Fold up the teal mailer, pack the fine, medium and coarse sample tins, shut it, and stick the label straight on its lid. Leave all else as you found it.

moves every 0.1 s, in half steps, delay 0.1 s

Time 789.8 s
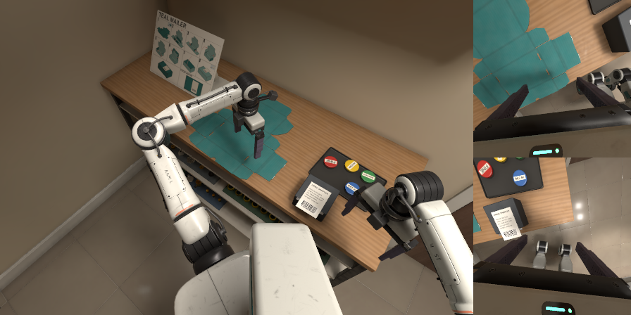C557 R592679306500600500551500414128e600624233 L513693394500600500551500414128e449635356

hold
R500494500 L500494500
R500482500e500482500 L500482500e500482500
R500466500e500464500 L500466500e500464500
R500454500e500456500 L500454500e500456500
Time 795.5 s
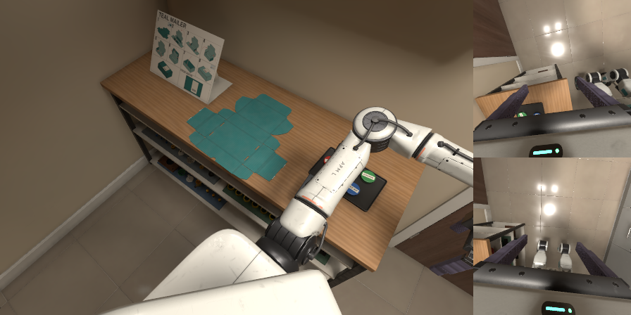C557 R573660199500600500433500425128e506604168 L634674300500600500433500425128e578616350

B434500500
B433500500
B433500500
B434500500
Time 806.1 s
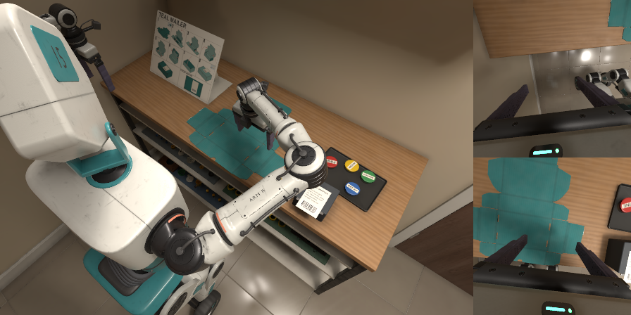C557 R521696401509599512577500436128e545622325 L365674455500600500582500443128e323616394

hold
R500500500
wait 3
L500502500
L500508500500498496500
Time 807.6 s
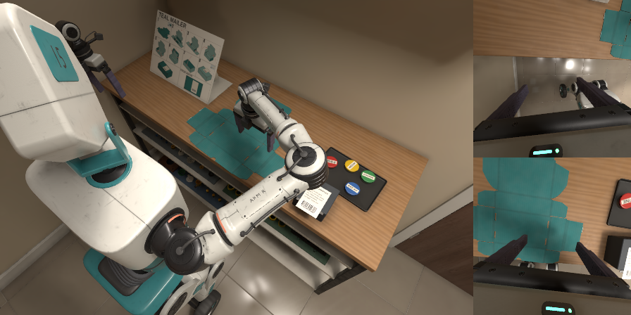C557 R521696401509599511576500435128e545622325 L374691455522597492587477457128e319635397

L582556496489494481500
L598554495487496481500e527566538
L612548492487498483500e539564543
L625538487489502485500e551556549
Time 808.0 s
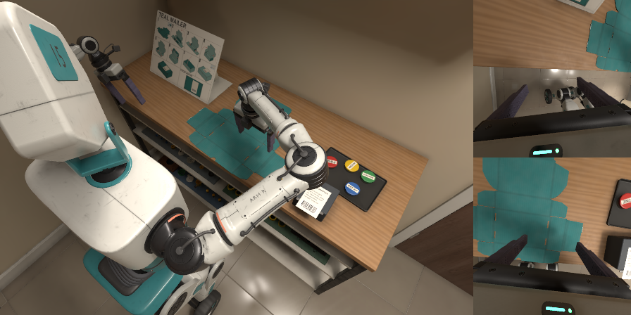C557 R521696401509599511576500435128e545622325 L396703454536592483584460463128e326650406

L635528483491506489500e562542552
L641520476491510493500e574526557
L642510470494512496500e584518556
L638502467498512500500e588506552
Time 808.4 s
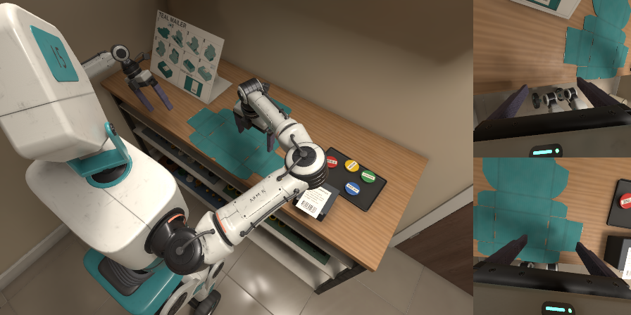C557 R521697401509599511576500435128e545622325 L427708449539588474579453460128e343657419

L630496463502514504500e591488548
L620490462509514507500e591472542
L606486465513514509500e595462536
L592484470515512511500e588456526
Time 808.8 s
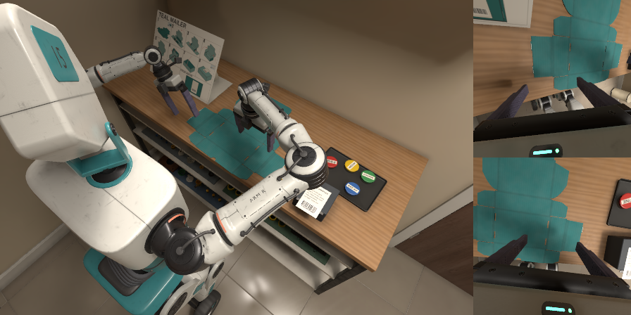C557 R521697401509599511576500435128e545622325 L454706441531592475576460449128e364652428

L578482475519510513500e583448518
Re500500500 L567482479521508515500e579442511
L555480486523506512500e572438503
L544482495523504512500e560438496
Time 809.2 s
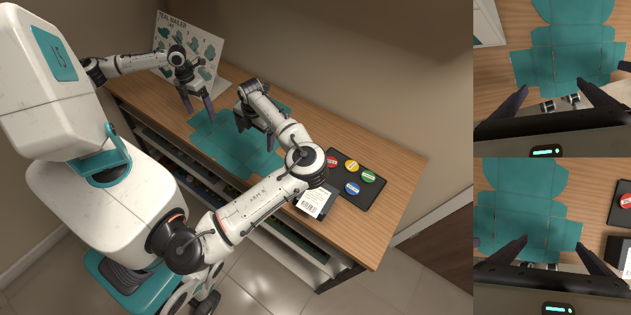C557 R521697401509599511576500435128e545622325 L469702436519597488576478439128e382639431

L534482500523504510500e554444492
L526482502521502509500e541450489
L520484505519500507500e533456488
L515486507517500507500e529464488
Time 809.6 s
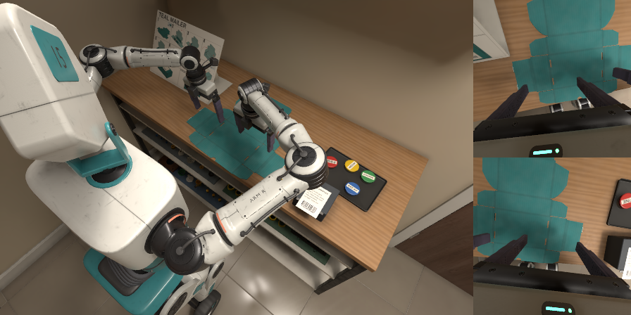C557 R521697401509599511576500435128e545622325 L475698437512599504577494436128e392628429

L511488507512500505500e521474491
L506492506508500503500
hold
hold
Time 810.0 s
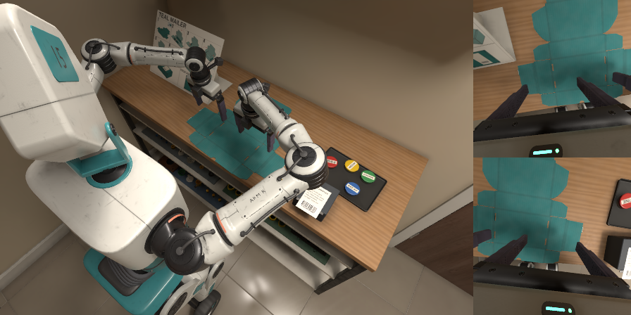C557 R521697401509599511576500435128e545622325 L477697438509599511577500436128e396624427

R507540514500500500460 L499538482500500500460
R514578529500500500460 L500578466500500500460
R518596535498500500460 L499596462498502500460e508532505
R516586533500500500500 L499586462
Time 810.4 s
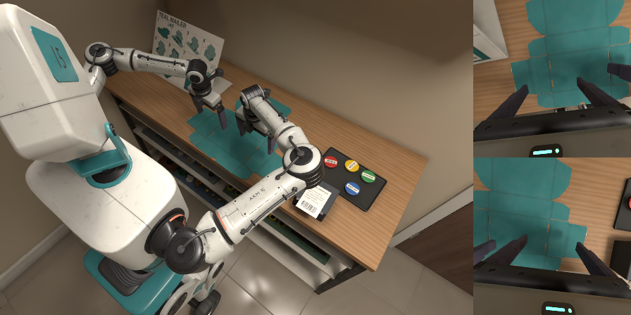C557 R523710406509599510576499435116e543630330 L477710432508599510576500435124e397629428

R509550519502500500460 L500550474500500498460
R504516506502500500460 L499516492500500498460
R500500500502500500460 L498500500500500500460
R500500498500500500460 L500498500500500500460
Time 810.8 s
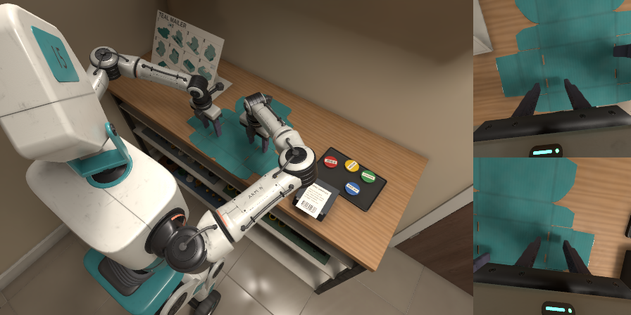C557 R525717408509599510576500435040e543634332 L477717429509599510576500435044e398632428

R500500500500500500460 L500498500500500500460
L500500500500500500476
L500500500
hold
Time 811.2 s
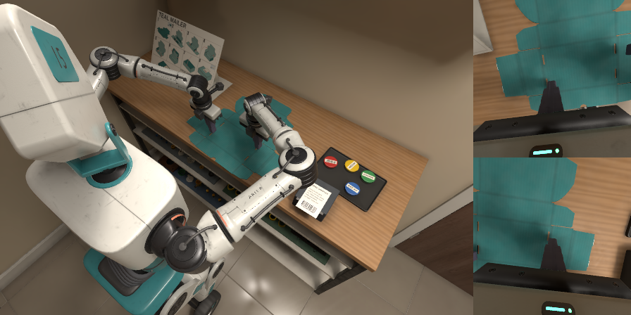C557 R525717408509599511576500435000e543634332 L477717429509599511576500435000e398632428

hold
R500524498 L500524498
R500546496 L498546498
R500544498 L498546498
R496528498 L498528496
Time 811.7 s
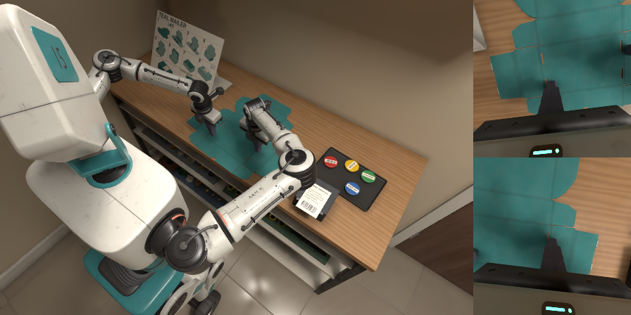C557 R525724408509599510576500435000e543638332 L476724428509599510576500435000e399636429

R485514485500496500500e504494494 L485512479500498500500
R470514468500494500500 L469512460498494500500
R463516458498494500500 L460514449498494500500
R463516458496494502500 L458514447498494502500
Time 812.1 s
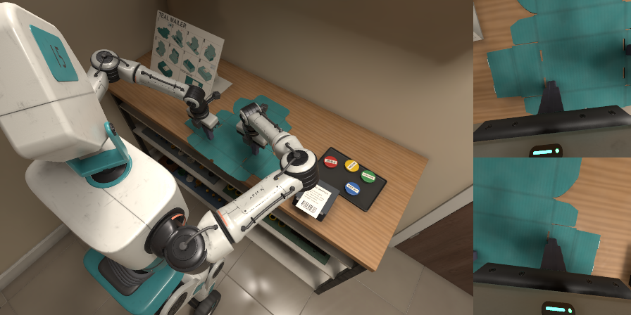C557 R520724403510599513578500438000e544635330 L472724422510599512578499438000e395635429

R476516472 L471514464
Le498498500
R493516490
hold
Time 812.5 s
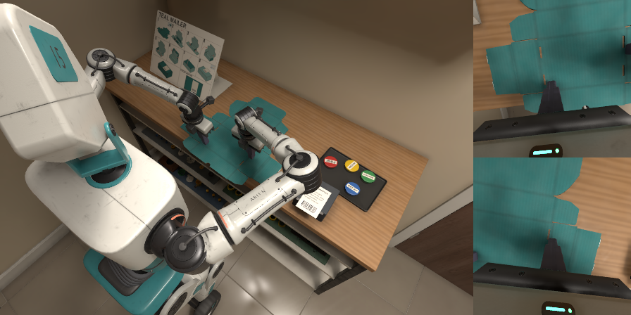C557 R518724401509599512579500439000e545635329 L469724418510599512579500439000e394634429

R495510492498500504500 L494510494498502500500
R498490494507504512500 L494498494503510492500
R502468498515508519500 L496482496509520481500
R519454509519510521500 L500468498510524475500
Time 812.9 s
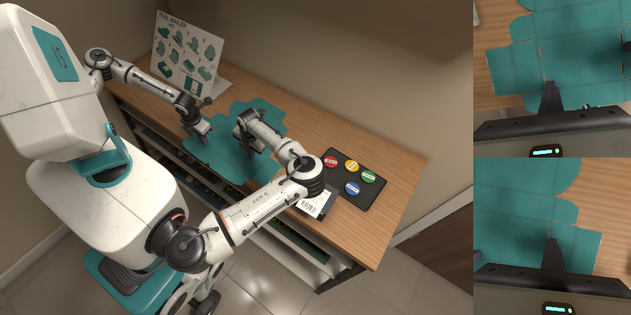C557 R518721400502598518577510437000e549635323 L468723418518597514574496433000e388633430

R531460514522512523500 L502464498512524475500
R543476519522512523500 L504470496512524477500
R552484525521510521500e522518446 L508474493512524475540
R554484526522512523500e517518455 L511478489512524475540
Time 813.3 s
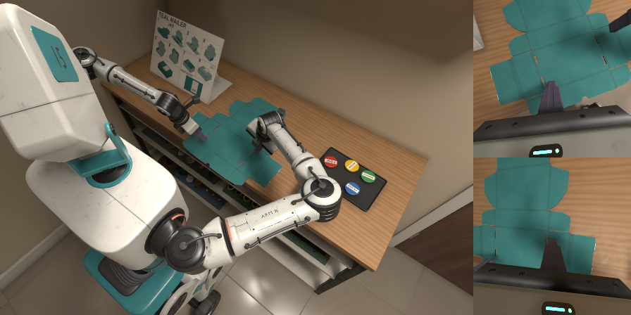C557 R527715404488593534568533434000e555638310 L469716417539590518559490420000e375633430

R554484526522512523500 L513484485512522475540
R556486526521510521500 L517488479512522475540
R556486524521510521500 L518492477512524475540
R556486524523512520500 L520494477512524475540
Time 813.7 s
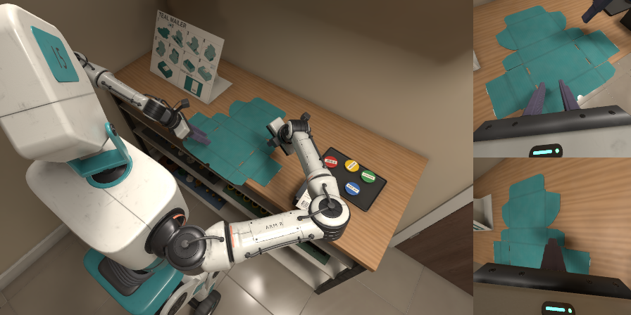C557 R539711410477583550555554436000e558644302 L473713412559579517541489410055e367638429

R556486526523512520500 L522496474512524475540
R554486526521512521500 L522496474512524475540e478530496
R552490527521512521500 L520498477512524475527
R546500529521512521500 L519504481512524475500
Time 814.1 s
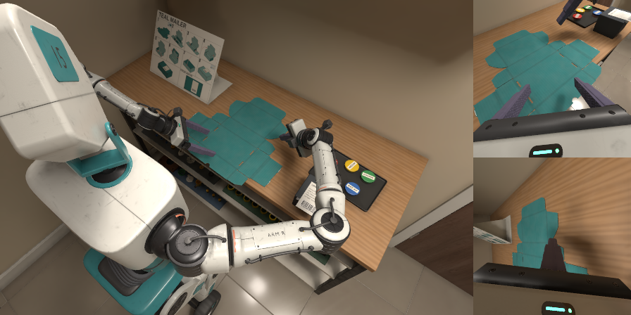C557 R551708416470569566539572443000e558652298 L478712407575565512522492403122e361645428

R538516529522512523500 L515512487512522475500
R526530532524512522500 L510520493512522473500
R520538531521510519500 L504524496510522475500
R511526519513506511500 L498516498507514485500
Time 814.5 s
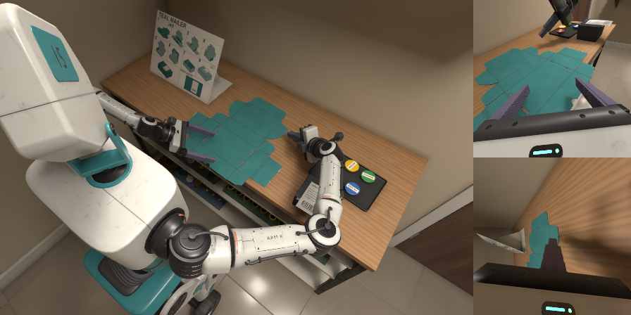C557 R558714422465552578522586453000e555665301 L480716404587549503504499400122e354656424

R504510506 L498506500
R500500500
hold
hold
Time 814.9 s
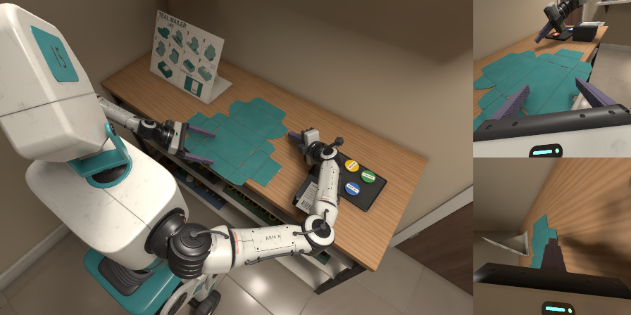C557 R558715423465550580520587454000e554667301 L480717404588547502502500400122e353658424

hold
R500502502 L500516500504500498500
R500504506 L498530500508502495500
R499506508 L496524500515502489500
R499504508500502500500 L498510498523500480500
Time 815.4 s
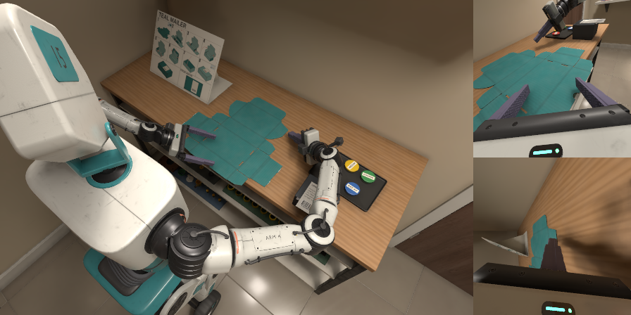C557 R559715424465550579520587454000e554667302 L480720404590544503501504400122e351665421

R499504508 L496500498527498478500
R497504512 L494498498529498478500
R488504535 L496498498531500480500e477550461
R476502558e484496555 L496500498527500482500
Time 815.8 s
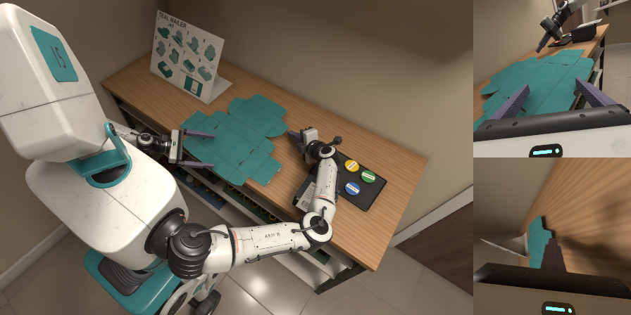C557 R558716427466550580519587454000e553668306 L479720403596527510504524403122e345678412

R462502565 L496502500517498489500
R456500559 L498504500
R450502554
R449502548 L500504502500500502500
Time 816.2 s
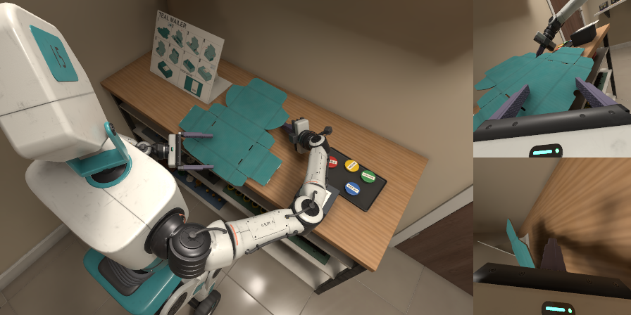C557 R549717440466550580519587454000e548667318 L478719403597519513506533406122e343681409

R468500528 L502508506489500511500
L505512508477500520500
L504516506474500524500
L503522508472500524500
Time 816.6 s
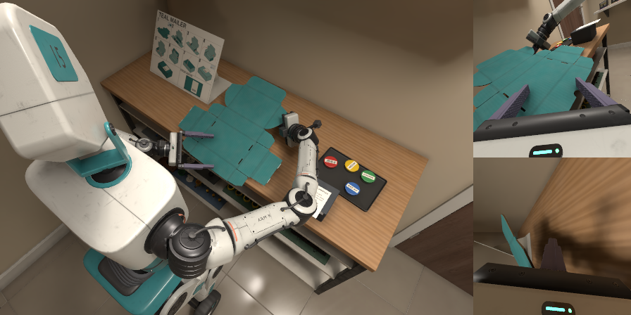C557 R543717445466550580519587454000e547668320 L479720404595529510503522403122e346675415

L501528508470500524500
L498534506470498526500
R500500502 L498538506474498524500
L496540506479498519500
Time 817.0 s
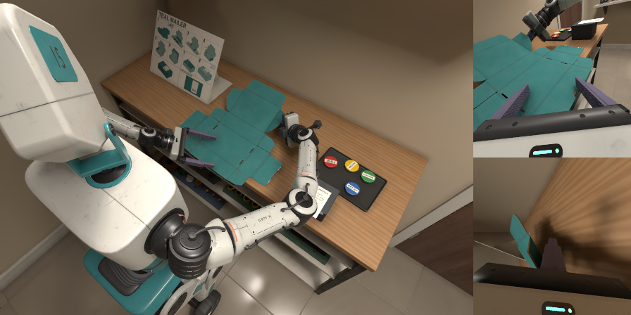C557 R543717445466550580519587454000e547668320 L480722404590544502501503400122e352664422

hold
hold
hold
L492536499
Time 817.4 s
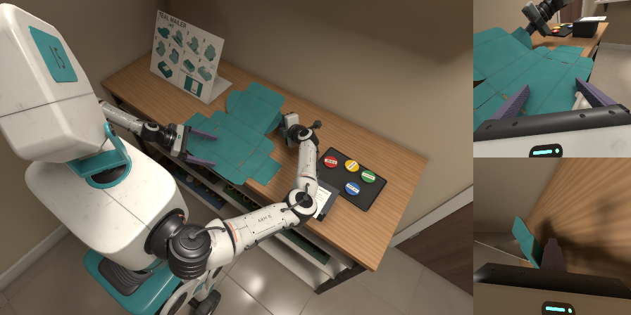C557 R543717445466549580519587455000e547668320 L481722405589547500501500400122e353663423

R498496502500498500500
R494466500510490505500
R485434493521482511500
R476424476523476512500e511504479
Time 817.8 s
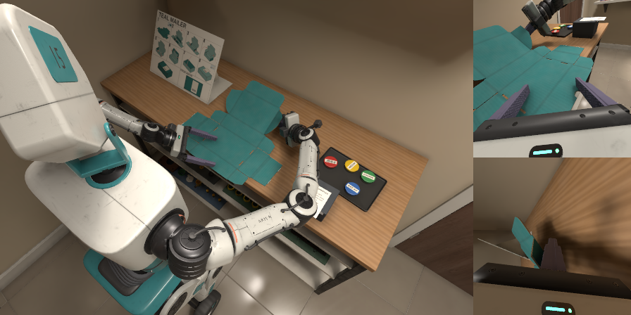C557 R542711444461544581519590461000e547669319 L480722405589546500500500400122e353663423

R465426460519472513500e512502475
R458440449511468507500e511502479
R452458439502464502500
R445478432494466494500
